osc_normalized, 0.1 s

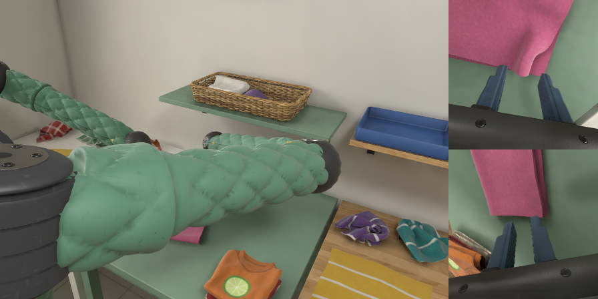R 737 -49 869, -52 -12 -85, 78 33 -53, 20. L 648 132 869, -2 -8 -100, -37 93 -6, 40. Base. Camera -31 -546 1558, 77 43 -46, 50 -87 3

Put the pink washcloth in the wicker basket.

[-0.001, 0.008, 0.025, -0.020, -0.025, -0.039, 0.55, -0.008, 0.021, 0.040, -0.001, -0.006, -0.007, 0.26, 0.000, 0.000, 0.000]
